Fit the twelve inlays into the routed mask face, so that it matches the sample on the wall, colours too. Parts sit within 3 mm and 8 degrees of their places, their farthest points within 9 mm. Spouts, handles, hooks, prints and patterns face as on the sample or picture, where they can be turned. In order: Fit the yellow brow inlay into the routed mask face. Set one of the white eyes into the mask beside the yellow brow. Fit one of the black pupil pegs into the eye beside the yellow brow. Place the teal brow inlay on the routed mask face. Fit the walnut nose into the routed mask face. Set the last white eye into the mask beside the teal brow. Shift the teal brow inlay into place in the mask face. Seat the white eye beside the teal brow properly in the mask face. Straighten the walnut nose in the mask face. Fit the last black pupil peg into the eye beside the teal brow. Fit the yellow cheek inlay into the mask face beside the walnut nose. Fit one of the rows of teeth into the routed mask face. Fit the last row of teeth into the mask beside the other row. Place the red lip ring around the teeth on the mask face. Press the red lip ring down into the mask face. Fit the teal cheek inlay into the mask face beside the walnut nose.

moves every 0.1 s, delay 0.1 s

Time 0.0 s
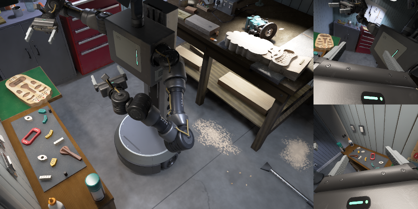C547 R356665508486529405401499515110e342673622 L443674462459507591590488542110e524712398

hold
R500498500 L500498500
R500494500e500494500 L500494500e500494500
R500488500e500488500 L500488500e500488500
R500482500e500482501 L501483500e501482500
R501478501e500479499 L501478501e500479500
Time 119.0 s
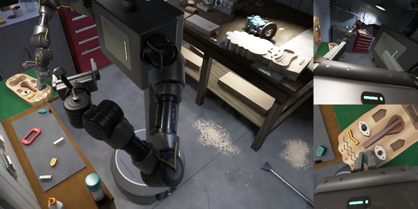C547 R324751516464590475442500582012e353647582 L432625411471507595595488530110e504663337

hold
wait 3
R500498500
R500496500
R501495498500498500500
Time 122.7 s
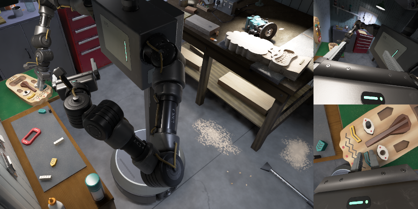C547 R326751515467590472436500577022e353646582 L432625411471507595595488530110e504663337

R497484503500511501500
R495488504499515501500
R495492505499518501500
R495494506500520501500
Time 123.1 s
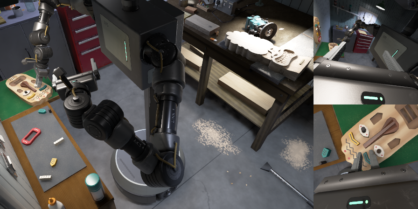C547 R324746517462590477449500586022e354644584 L432625411471507595595488530110e504663337

R495496505500520501500
R494497505500520501500
R495498506500520501500
R495498506500520501500
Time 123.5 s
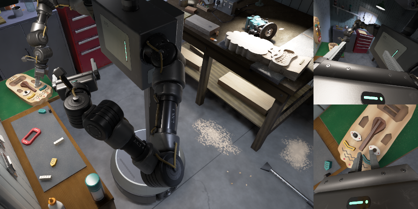C547 R322744519456589488475500597022e352645581 L432625411471507595595488530110e504663337

R496499506500520501500
R496499506500519501500e489500481
R496500506501518501500
R496500505501517501500
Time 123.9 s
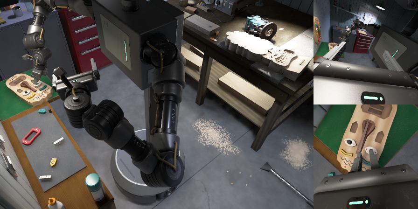C547 R321743521453588500502501600022e348645575 L432625411471507595595488530110e504663337

R497500505501517501500
R497500506500517501500
R497500506500517501500
R497501505501517501500
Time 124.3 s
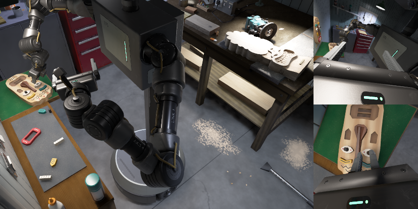C547 R319743524453588512525500597022e345646567 L432625411471507595595488530110e504663337

R497502505501517501500
R498504504501516501500
R498505504500514501500
R499506504500510500500
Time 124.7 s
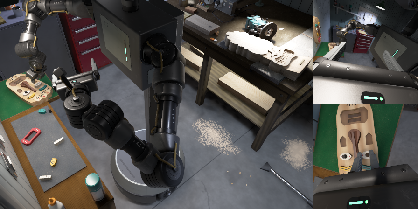C547 R318745525456587523546500589022e342648560 L432626411471507595595488530110e504663337

R499507503500507500500
R500507502501505500500
R500505500
R500503500
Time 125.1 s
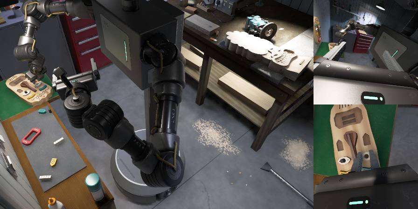C547 R318747526458587527554500584022e342650557 L432625411471507595595488530110e504663337

hold
hold
hold
hold
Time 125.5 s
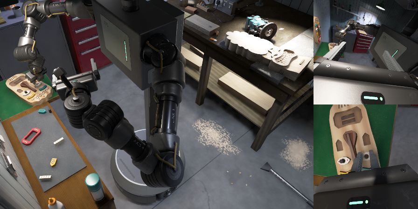C547 R318748526458587527554500584022e342651556 L432625411471507595595488530110e504663337

hold
R500501500
R500503500
R500505500
R500505500
R500505500
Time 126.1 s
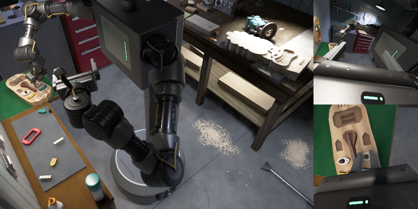C547 R318749526458587527554500584022e342651556 L432625411471507595595488530110e504663337

R500504500
R500505500
R500506500
R500507500
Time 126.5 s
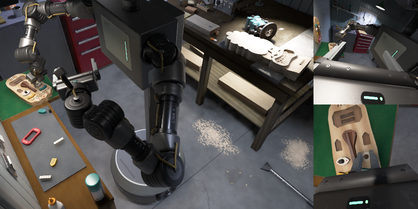C547 R318749526458586527554500584021e342652556 L433625411471507595595488530110e504663337

R500508500
R500509500
R500510500
R500510500
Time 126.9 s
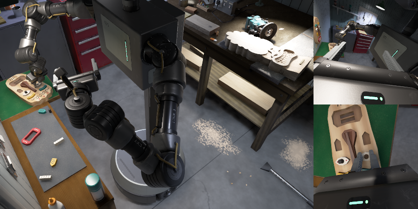C547 R318750526457586528554500584021e342653555 L433625411471507595595488530110e504663337

R500511500
R500513500
R500513501
R500513501
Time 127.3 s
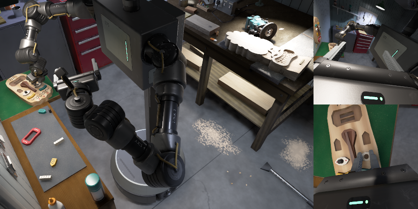C547 R318751526457586528554500584021e342653555 L433625411471507595595488530110e504663337

R500514501
hold
hold
hold
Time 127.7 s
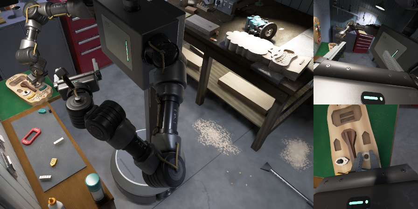C547 R318751526457586528554500584021e342654555 L434625411470507595595488530110e504663337

R500506500
R500500501
R500498501
R500497500
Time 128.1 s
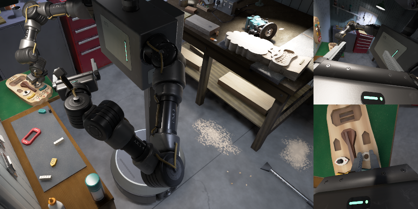C547 R318751526458586528554500584022e342653555 L432626411470507595595488530110e504663337

R500491500
R498484500e498488502
R488478501
R477478501e497480503
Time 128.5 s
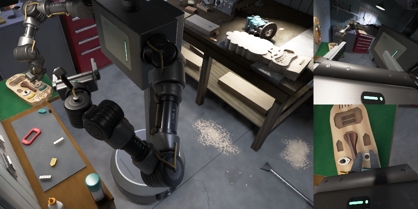C547 R317748526458587527554500584022e342651556 L432625411471507595595488530110e504663337

R467483502e497481501
R464491502500501500478e497487498
R467498502
R473503501
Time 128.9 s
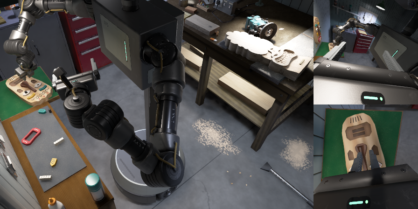C547 R304741527459587528555500584015e341644557 L432625411470507595595488530110e504663337

R480506500
R488507500
R494507501
R497505501
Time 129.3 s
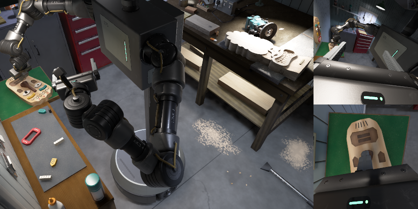C547 R297743527459587528555500583000e340645555 L432625411470507595595488530110e504663337

R499504501
hold
hold
hold
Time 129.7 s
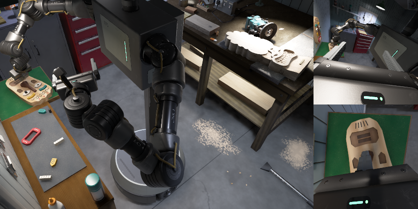C547 R296744528459587528555500584000e340646554 L432625411471507595595488530110e504663337

hold
R500501499
R500503499
R500505500
R500505500
R500505500
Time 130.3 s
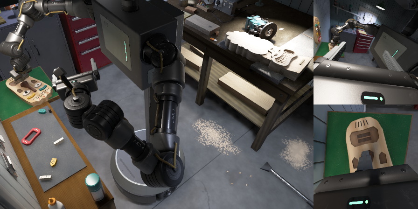C547 R296746528459587528555500584000e340646554 L432625411471507595595488530110e504663337

R500504500
R500504500
R500505500
R500507500
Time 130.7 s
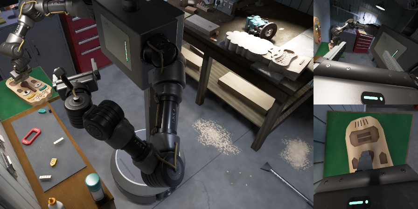C547 R296746527458586528555500583000e340647553 L433625411471507595595488530110e504663337

R500508500
R500509501
R500509501
R500508500
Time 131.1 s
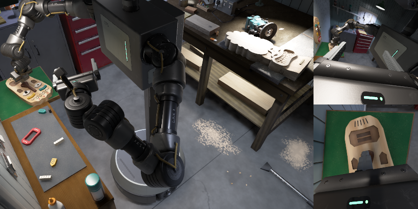C547 R296748527458586528555500583000e340648553 L433625411471507595595488530110e504663337

R500509500
R500510500
R500512500
hold
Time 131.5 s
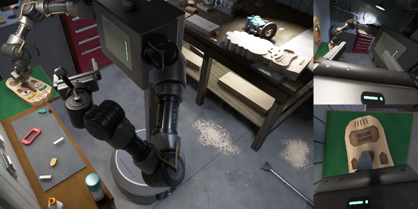C547 R296748527457586528555500583000e340648553 L433625411471507595595488530110e504663337

hold
R500513500499499498500
hold
hold
R500505501
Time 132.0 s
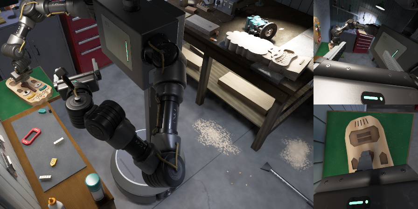C547 R296748527457586528555500584000e340648553 L433625411471507595595488530110e504663337

R500499501
R499498501
R500497500
R501490500
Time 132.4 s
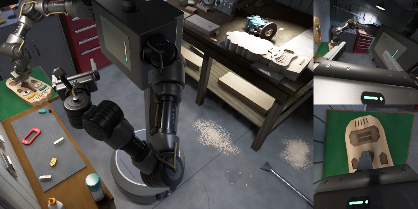C547 R296747527458587527554500584000e340648554 L432626411470507595595488530110e504663337

R502482499
R505473495500497500500
R510468490500493500500
R519472480500488499500e499483507
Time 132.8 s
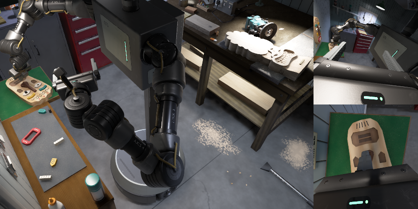C547 R297741527458587526553500585000e340644556 L432625411470507595595488530110e504663337

R528479472500483499530e499488501
R533489467500480499500e498493497
R534495466500479499500
R533500466499479498500
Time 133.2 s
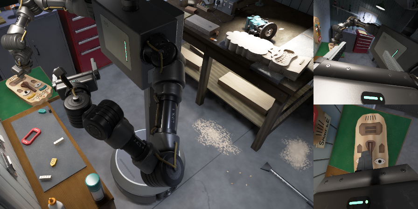C547 R307732517454587517534500594006e340639557 L432625411471507595595488530110e504663337

R533501467499480498500
R532502468500481498500
R531503470500482499500
R529504471500483499500
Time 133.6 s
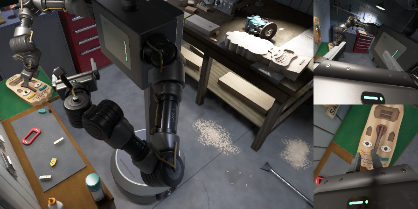C547 R320732504453588503507500600030e339640553 L432625411471507595595488530110e504663337

R529504472500483499500e497505482
R529505472500482499500e497504481
R529506472500482498500
R530508471500482498500
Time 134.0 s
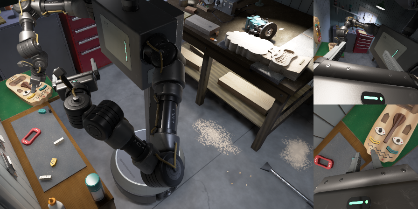C547 R332733492454589492482500598030e338643546 L432625411471507595595488530110e504663337

R530510471500482499500
R528514474500484499500
R523516479500487499500
R516517486500491499500
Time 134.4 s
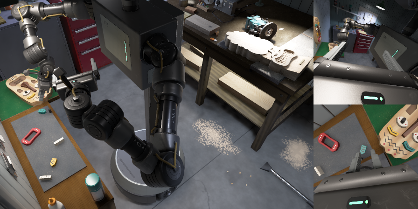C547 R343737481459589482459500591030e338647538 L432625411471507595595488530110e504663337

R510515491500494500500
R505512495
R503508498500498500500
R501504499
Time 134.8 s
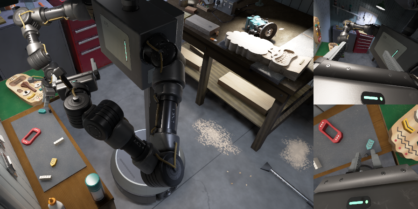C547 R348744476462590478450500587030e338653535 L432625411471507595595488530110e504663337

R501502500
hold
hold
hold
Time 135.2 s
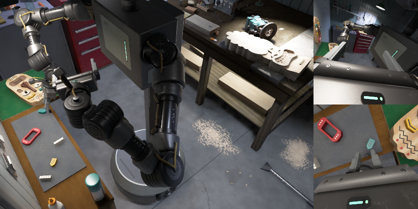C547 R349745476462590478450500586030e339654536 L432625411471507595595488530110e504663337

R501505500
R501510499
R502515499e502508499
R502516499e502509499
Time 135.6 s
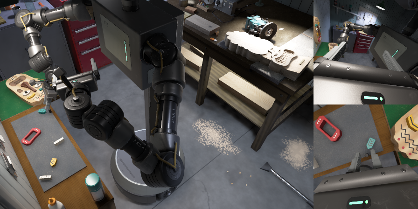C547 R349747476462590478450500586030e339655536 L432625411471507595595488530110e504663337

R502515499e502509500
R501513499
R500509500
R501507500
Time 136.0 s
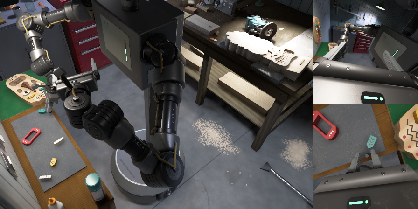C547 R349753475462590478450500586030e340659535 L432625411471507595595488530110e504663337

R500503500
hold
hold
R500500500500500500470
hold
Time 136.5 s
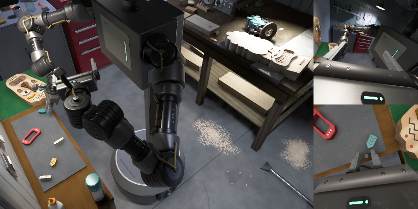C547 R349755475462590478450500586030e340660536 L432625411471507595595488530110e504663337

hold
hold
hold
hold
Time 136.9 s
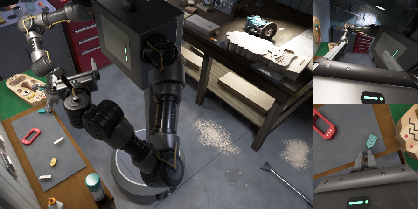C547 R349755475462590478450500587012e340660536 L432625411471507595595488530110e504663337

hold
hold
R500493500
R500485501
R499474501
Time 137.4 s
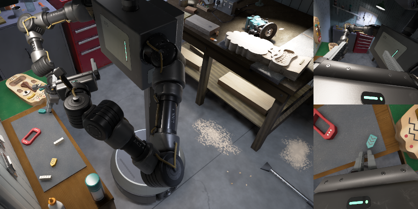C547 R349754476462590478450500586012e340660536 L432625411471507595595488530110e504663337

R498467504500502500500
R491462513500504500500
R484462524500507500500
R477469535500511500500e498470531
